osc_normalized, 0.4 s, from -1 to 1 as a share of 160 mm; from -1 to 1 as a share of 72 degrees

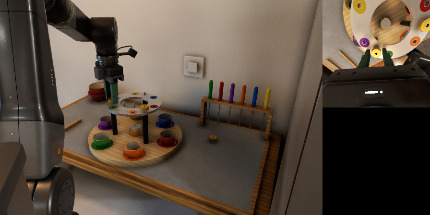R 481 -169 175, 0 0 -100, -92 -39 0, 33. Base. Camera -337 -146 511, 88 -21 -42, -23 -97 -1

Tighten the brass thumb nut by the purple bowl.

[-0.003, -0.003, 0.000, 0.001, 0.000, 0.673, 0.40, 0.000, 0.000, 0.000]
